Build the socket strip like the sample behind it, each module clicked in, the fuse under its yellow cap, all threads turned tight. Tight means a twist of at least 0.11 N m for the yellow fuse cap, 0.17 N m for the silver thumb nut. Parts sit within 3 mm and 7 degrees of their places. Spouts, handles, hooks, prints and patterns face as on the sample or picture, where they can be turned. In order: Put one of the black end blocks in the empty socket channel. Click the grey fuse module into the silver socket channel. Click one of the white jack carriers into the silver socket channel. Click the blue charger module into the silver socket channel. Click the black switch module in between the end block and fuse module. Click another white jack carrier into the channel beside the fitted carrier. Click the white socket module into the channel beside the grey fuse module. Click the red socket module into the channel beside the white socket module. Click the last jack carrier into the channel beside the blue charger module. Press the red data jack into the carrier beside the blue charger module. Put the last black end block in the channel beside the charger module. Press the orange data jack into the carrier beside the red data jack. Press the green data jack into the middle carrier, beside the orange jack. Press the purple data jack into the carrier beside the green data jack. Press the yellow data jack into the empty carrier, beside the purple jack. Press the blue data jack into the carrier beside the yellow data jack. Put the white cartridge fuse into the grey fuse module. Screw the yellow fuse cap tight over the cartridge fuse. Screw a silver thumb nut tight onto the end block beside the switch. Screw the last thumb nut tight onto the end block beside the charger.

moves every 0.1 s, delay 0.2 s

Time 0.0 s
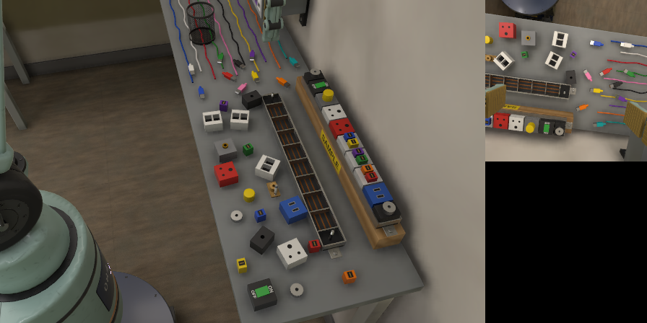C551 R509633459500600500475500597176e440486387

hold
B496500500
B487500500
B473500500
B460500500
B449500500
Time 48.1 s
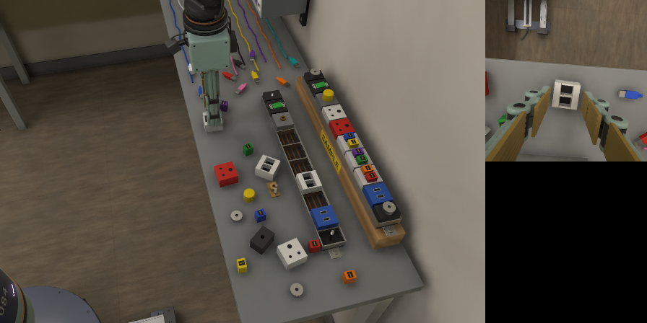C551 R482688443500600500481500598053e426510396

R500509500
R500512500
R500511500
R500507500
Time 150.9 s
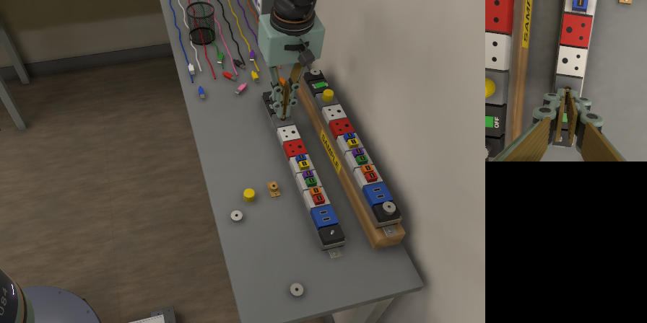C551 R526687444500600500403500475004e449527396

hold
hold
hold
hold
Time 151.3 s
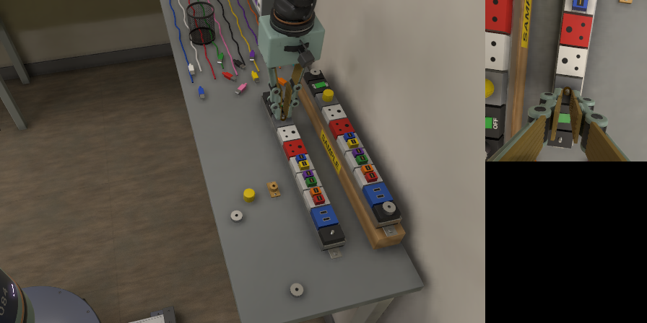C551 R525688444500600500403500475014e449527396

hold
hold
hold
R500493499
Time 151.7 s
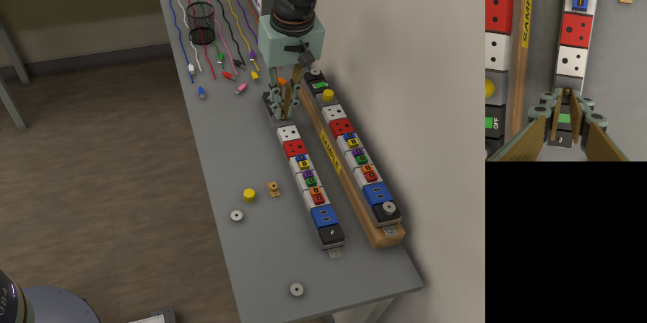C551 R526688444500600500403500475014e449527396

R499487496500500500520
R494486485500498500500
R489493472500496500500
R484497457500494500500
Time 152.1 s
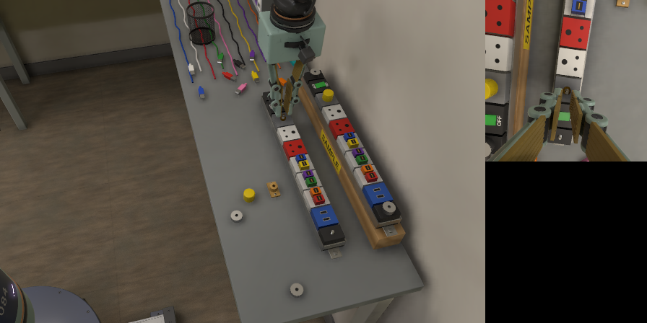C551 R525684443501600500403501475019e448525395

R481499448500493500500
R479503443500493501500
R479506442499493501500
R479509442499493501500
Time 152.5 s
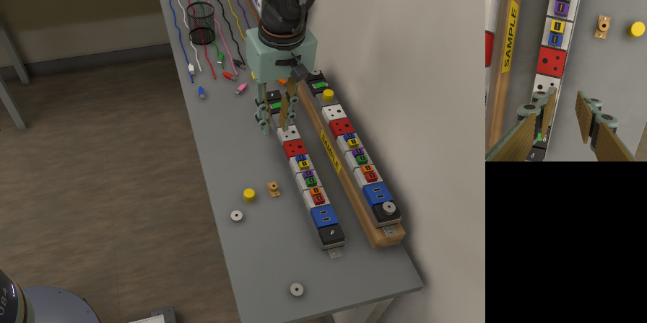C551 R519683425502600501406502466034e444517385

R479511443499492501500
R479511445498492501500
R481511450498493501500
R487507464498496501500
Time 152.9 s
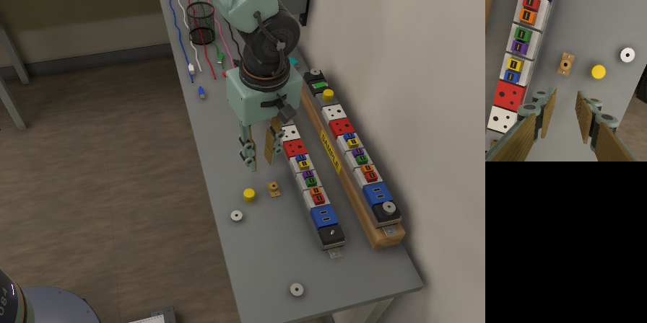C551 R510687401502600502410502456034e442511372

R493505479498498501500
R497502492
hold
hold
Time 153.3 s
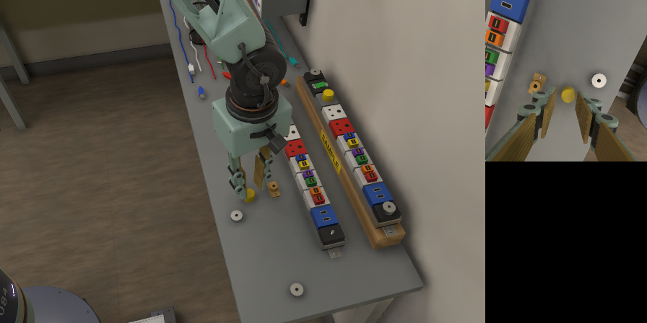C551 R505690388501600502413502451034e441508364

hold
R500502501
R499505500
R499510500
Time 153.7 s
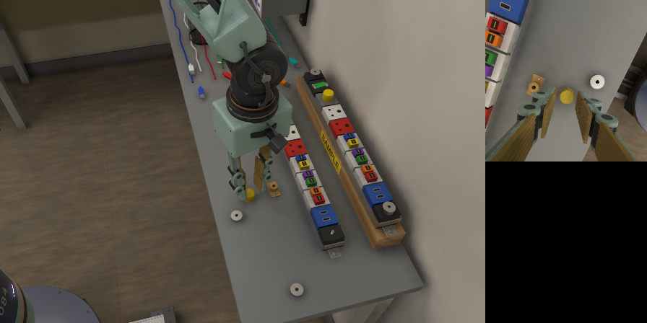C551 R505690388501600500413501451034e441508365

R500512500
R500511500
R500506500
R500502500
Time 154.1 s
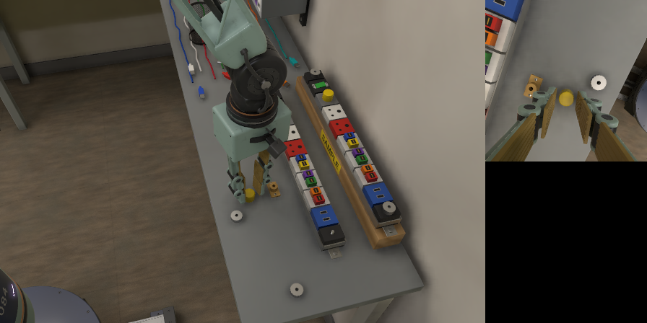C551 R505694388500600500413500451034e444510366

hold
R500500500500499500480
hold
R500500500500500500500
hold
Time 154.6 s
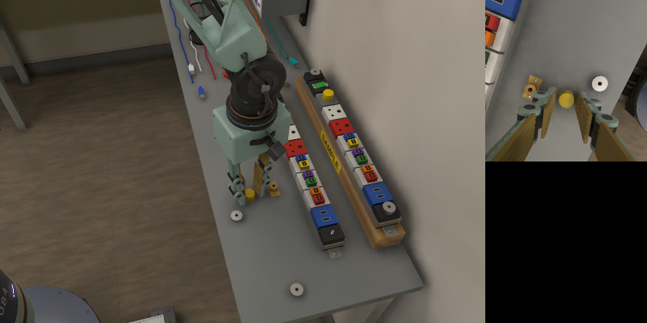C551 R505695388501600500413501451034e445511366

hold
hold
hold
hold
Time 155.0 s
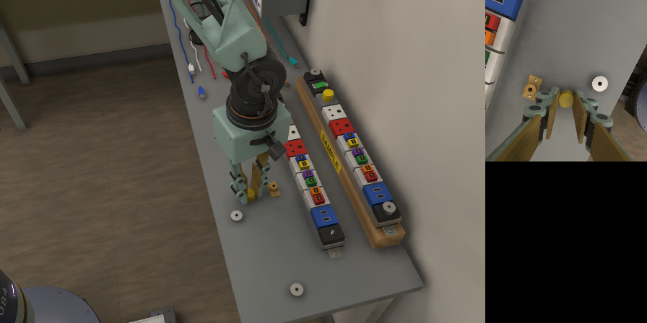C551 R505695388501600500413501451023e445511366

R502495505500497500500
R505488511500492500500
R510475524500482500500
R515467536500473500500
R518470546500467500500
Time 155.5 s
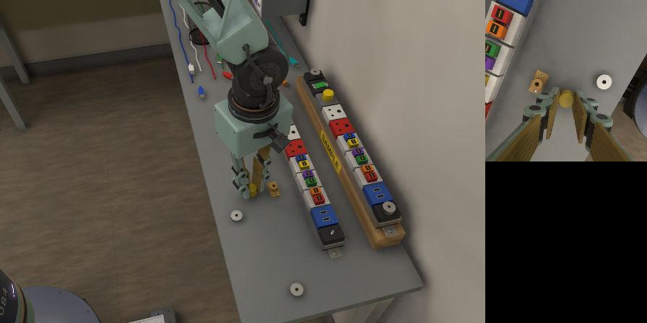C551 R506692391501600500417501444023e443510367

R520482549500465500500
R520493550500464500500
R520498550501464500500
R521501550502463500500
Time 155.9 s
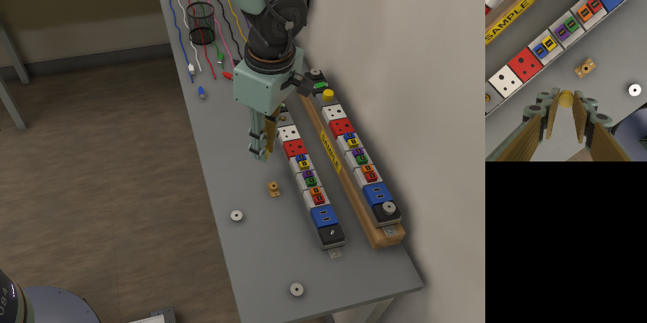C551 R514681409500600499452499412023e440510374

R521502549502464500500
R520501547502465499500
R517502543502468499500
R512502531502477499500
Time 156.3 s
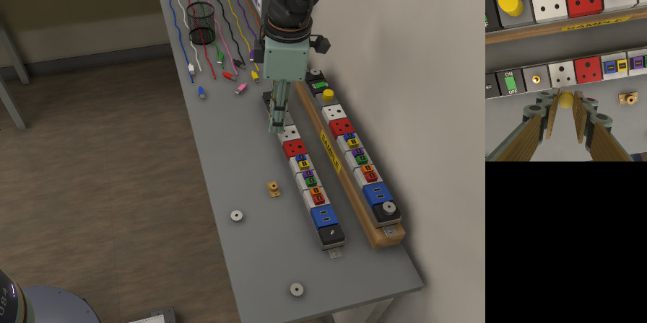C551 R522681430499600499502499400023e445518385

R508503518502487499500
R504502507
R501501502501499499500
hold
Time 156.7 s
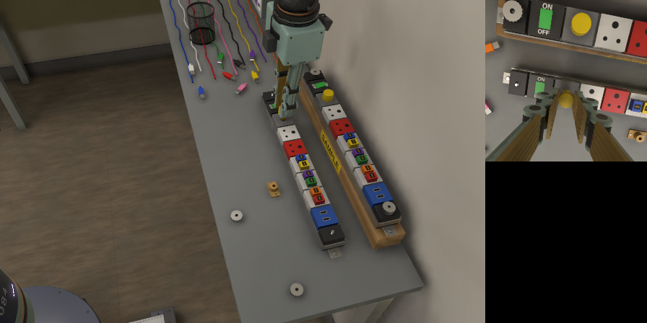C551 R526681441500600499530499405023e447524393

hold
hold
R500501499
R500504499
R500507499
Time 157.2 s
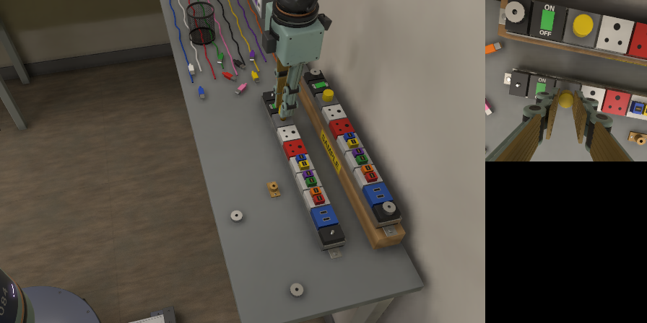C551 R526681441500600500530500405023e447523393

R500510500
R500510500
R500508500
R500505500
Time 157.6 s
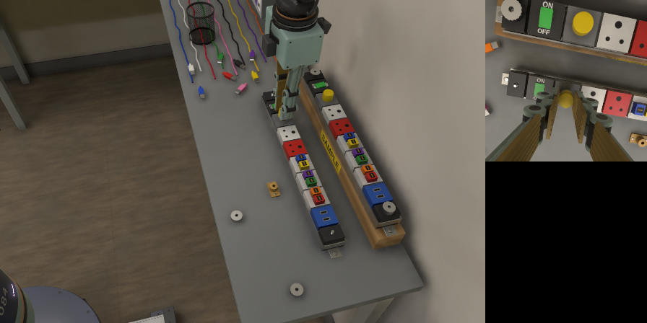C551 R526684441500600500530500405023e448525393

hold
hold
hold
hold
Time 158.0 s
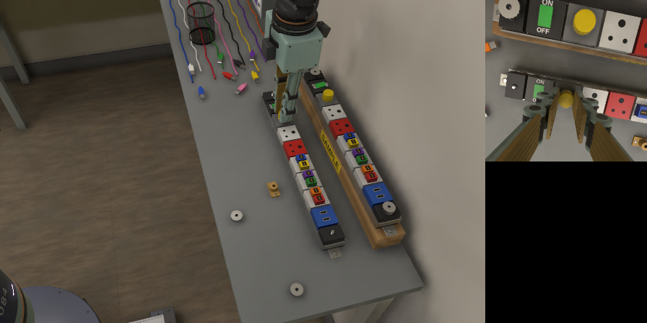C551 R526686441500600500530500405023e449525393

R500502500500507500500
R500502500500517500500
R500502500500528500500
R500502500500536500500
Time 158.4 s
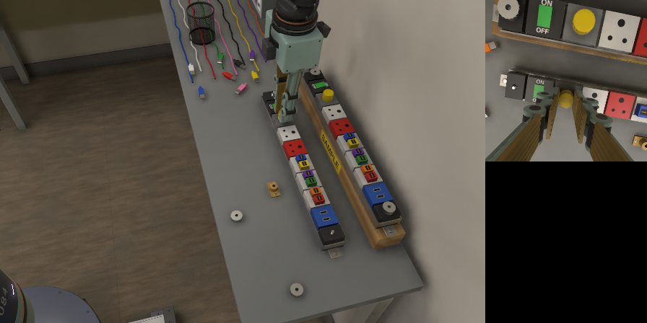C551 R526686441500600500527500404023e449525393

R500502500500540500500
R500502500500542500500
R500502500500542500500
R500502500500542500500
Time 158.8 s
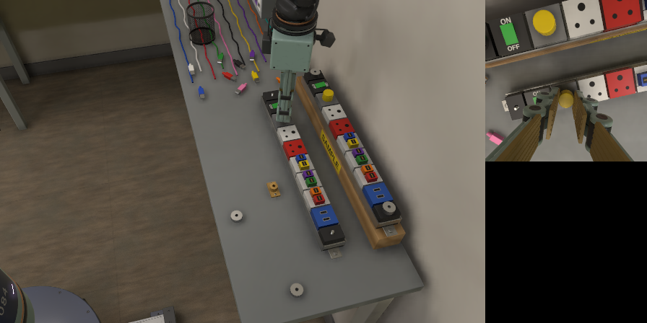C551 R526686441500600500481500402023e449525393

R500502500500542500500
R500502500500542500500
R500502500501541500500
R500502500501541500500
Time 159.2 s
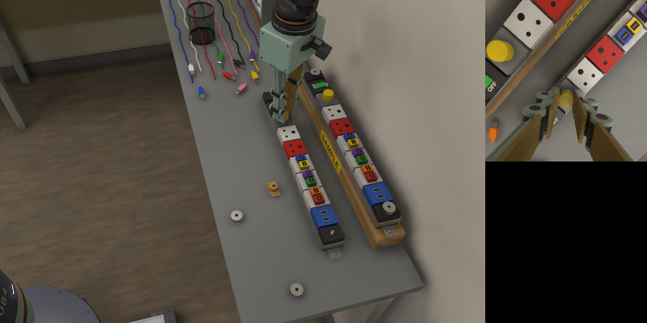C551 R526686441501600500429500430023e449525394

R500502500500542500500
R500502500500542500500
R500502500500542500500
R500502500501541500500
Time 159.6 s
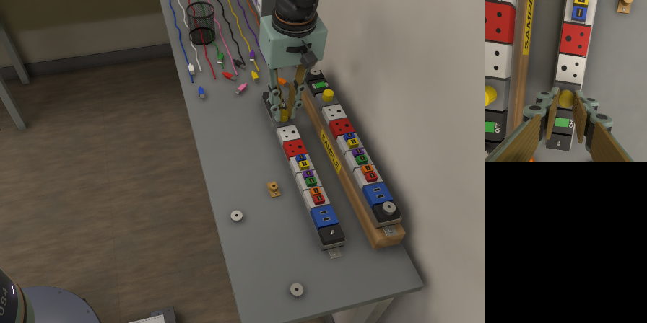C551 R526686441501600500402501481023e449525393

R500502500501541500500
R500502500501542500500
R500502500500542500500
R500502500500542500500
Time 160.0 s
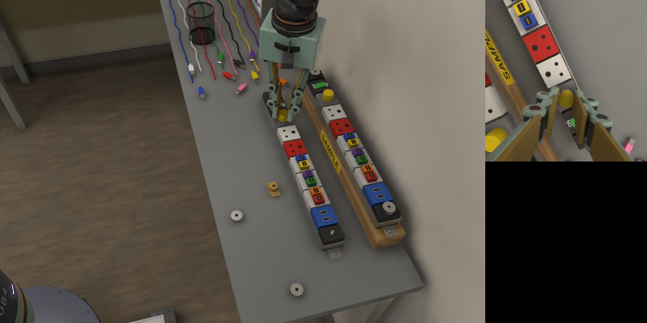C551 R526686441501600500408501539023e449525393

R500502500501541500500
R500502500501541500500
R500502500501542500500
R500502500500542500500
